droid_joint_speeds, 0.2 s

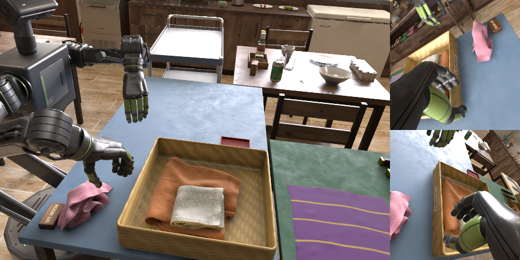R joints 107 68 -83 58 123 -96 -63, 478 -467 183, 3 7 -100, 46 88 7, 40, tips 15 20 124, 21 75 125, 4 76 125, -12 77 122, -27 79 109. L joints 92 3 -65 84 84 -79 7, 436 -145 170, 0 1 -100, -29 96 1, 41, tips 15 -19 124, 21 -75 125, 4 -75 125, -12 -76 122, -28 -77 109. Torso joints 242. Base. Camera 733 -1009 667, -8 85 -52, 99 13 5

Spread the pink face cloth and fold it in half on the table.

[-0.06, -0.02, 0.07, -0.27, 0.12, -0.46, -0.62, 0.56, 0.000, 0.000, 0.000, 0.000, 0.000, 0.000, 0.005, -0.007, 0.000, 0.000, 0.000, 0.000, 0.000, -0.006, 0.000, 0.00, 0.00, 0.00, 0.00, 0.00, 0.00, 0.00, 0.57, 0.000, 0.000, 0.000, 0.000, 0.000, 0.000, 0.000, 0.000, 0.000, 0.000, 0.000, 0.000, 0.000, 0.000, 0.000, 0.000, 0.000, 0.000, 0.00]
